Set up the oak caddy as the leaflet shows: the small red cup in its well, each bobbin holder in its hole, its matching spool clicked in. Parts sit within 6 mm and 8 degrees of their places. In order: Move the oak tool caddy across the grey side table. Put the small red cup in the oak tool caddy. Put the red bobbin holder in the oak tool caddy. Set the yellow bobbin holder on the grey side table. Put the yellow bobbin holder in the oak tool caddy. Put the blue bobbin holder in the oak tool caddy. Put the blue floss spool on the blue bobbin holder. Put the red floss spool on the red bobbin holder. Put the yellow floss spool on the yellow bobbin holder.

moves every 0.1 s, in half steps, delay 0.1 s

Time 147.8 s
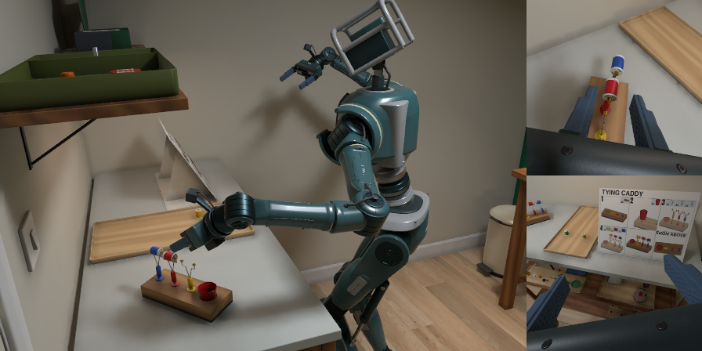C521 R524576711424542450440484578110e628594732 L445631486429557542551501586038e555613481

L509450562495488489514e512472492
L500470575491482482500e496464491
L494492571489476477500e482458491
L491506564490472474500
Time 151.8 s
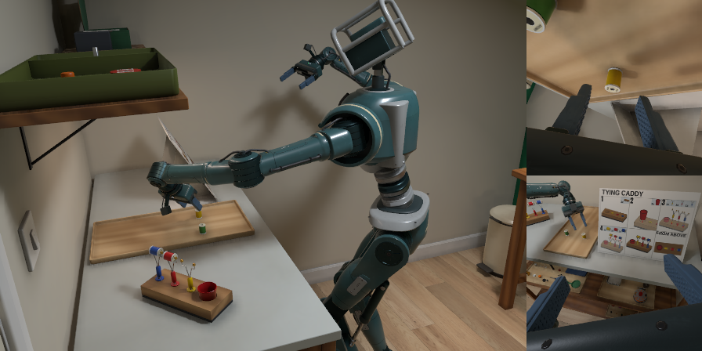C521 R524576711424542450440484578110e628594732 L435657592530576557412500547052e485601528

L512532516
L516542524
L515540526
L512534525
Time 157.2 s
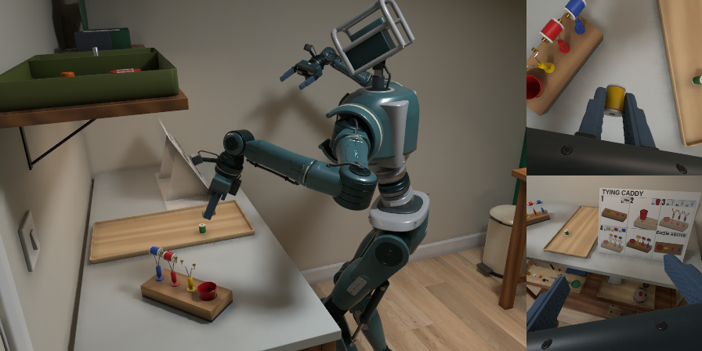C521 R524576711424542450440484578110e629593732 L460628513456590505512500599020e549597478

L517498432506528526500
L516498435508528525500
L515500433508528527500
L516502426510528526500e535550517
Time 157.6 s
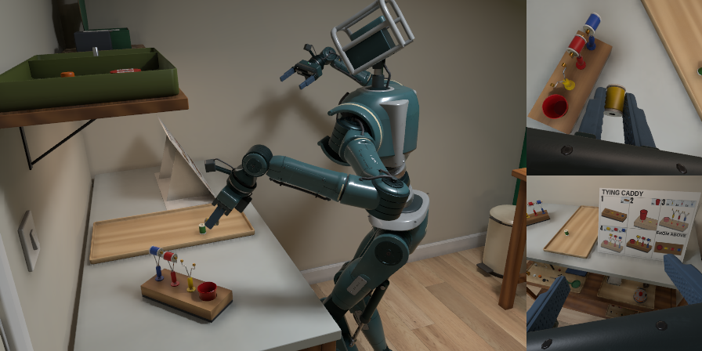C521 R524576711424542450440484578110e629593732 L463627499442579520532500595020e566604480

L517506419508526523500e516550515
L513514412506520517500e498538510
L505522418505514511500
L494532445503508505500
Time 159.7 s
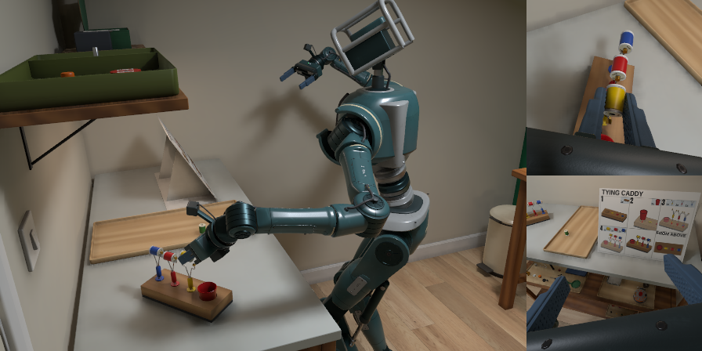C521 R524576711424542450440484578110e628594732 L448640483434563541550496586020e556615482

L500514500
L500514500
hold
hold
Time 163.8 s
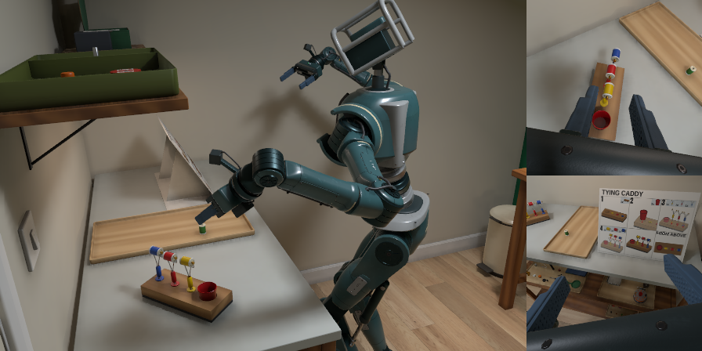C521 R524576711424542450440484578110e628593732 L463608475434565539551500586037e561607480

L500500500
hold
hold
hold
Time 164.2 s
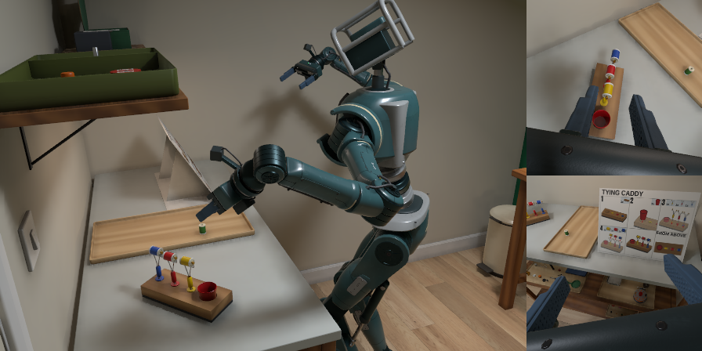C521 R524576711424542450440484578110e628593732 L464607475434565539551500586037e561606480

hold
hold
hold
hold
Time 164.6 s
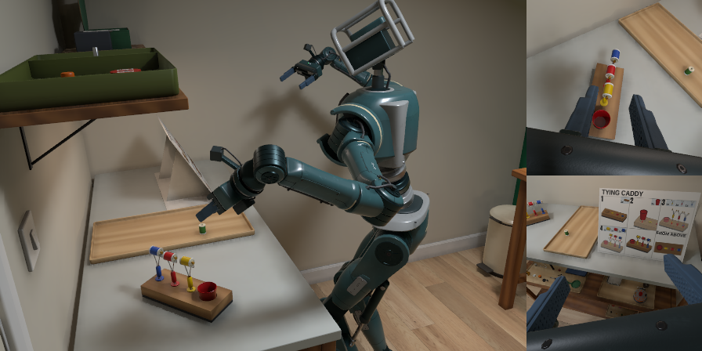C521 R524576711424542450440484578110e628593732 L464607475434565539551500586037e561606480

done
